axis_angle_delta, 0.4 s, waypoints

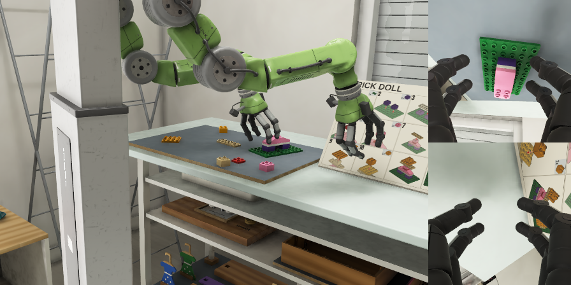R 522 -277 123, 40 -7 -92, 92 -4 40, 44, tips 18 -30 147, 18 30 146, -18 30 146, -18 -30 146. L 478 102 75, 35 -8 -93, -7 99 -12, 75, tips 19 45 147, 18 -46 147, -18 -46 147, -18 46 147. Base. Camera -381 -1041 416, 49 83 -25, 86 -50 2

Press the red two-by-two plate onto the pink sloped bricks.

right position: 0.1 0.0 -0.1; rotation: -0.38 0.92 -0.08 0.1; gripper: 4.4; thumb: 0.0 0.0 0.0; index: 0.0 0.0 0.0; middle: 0.0 0.0 0.0; ring: 0.0 0.0 0.0
left position: -10.5 -1.2 -1.0; rotation: 0.13 0.97 0.22 14.2; gripper: 7.6; thumb: 0.0 0.1 -0.1; index: 0.0 0.0 0.0; middle: 0.0 0.1 0.0; ring: 0.0 0.0 0.0
base: 0.0 0.0 0.0
